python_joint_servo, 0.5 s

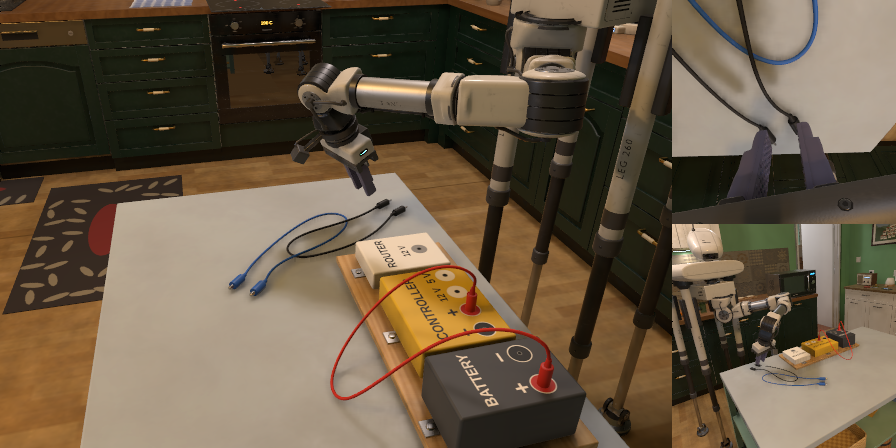R joints -45 98 92 111 61 96 -65, 606 -86 69, -42 0 -91, -2 -100 0, 25. Torso joints 571. Base. Camera 1213 706 544, -49 -72 -49, -83 56 0
arm.servo_j([-0.778, 1.702, 1.609, 1.930, 1.070, 1.674, -1.132])
arm.gripper.move(0.025)
torso.move(0.571)
base.move(0.000, 0.000, 0.000)

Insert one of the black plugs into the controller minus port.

arm.servo_j([-0.778, 1.701, 1.610, 1.927, 1.070, 1.675, -1.129])
base.move(-0.047, -0.076, 0.171)
